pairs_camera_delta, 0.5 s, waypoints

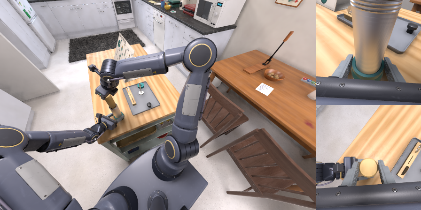R -285 -56 583, -48 32 82, 42 -73 54, 40. L -286 73 755, 39 -43 82, 91 35 -25, 65. Base. Camera 680, 0 -59 -81

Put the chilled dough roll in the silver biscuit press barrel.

R: position x=+0 y=+33 z=+45 grip=-5 | L: position x=+0 y=+0 z=+0 rotation rx=+0.1 ry=+0.1 rz=+0.0 grip=-10 | base forward=+0 left=+0 turn_left=+0.0
